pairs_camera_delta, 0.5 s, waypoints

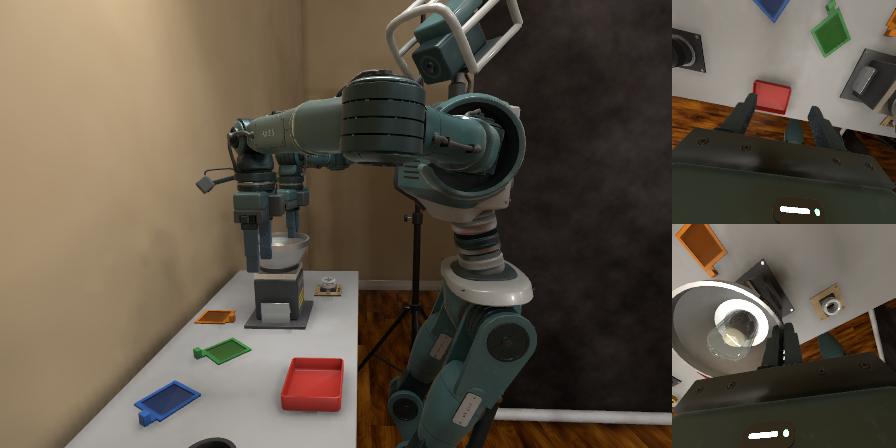R -116 24 1021, 2 98 20, 39 -19 90, 4. L -134 61 669, 2 98 18, 8 -18 98, 72. Base. Camera 425, -1 -98 -19

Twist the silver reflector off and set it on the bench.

R: position x=-22 y=-2 z=+7 rotation rx=+0.1 ry=-17.3 rz=-3.5 grip=-4 | L: position x=+0 y=+0 z=+0
